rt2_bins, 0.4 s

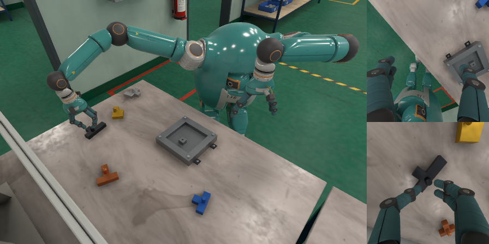R 236 -720 64, -1 19 -98, -2 98 19, 25, tips 0 -22 145, 12 20 147, -12 20 147. L 433 -75 220, 0 0 -100, 0 -100 0, 126, tips 0 75 145, 12 -74 147, -12 -74 147. Base. Camera 1020 -411 763, -72 10 -68, 15 99 -1

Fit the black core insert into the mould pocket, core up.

0 124 130 113 130 128 126 231 128 133 128 128 123 128 128 123 128 128 128 128 128 128 128 0 128 128 128 128 128 128 128 128 128 128 128 128
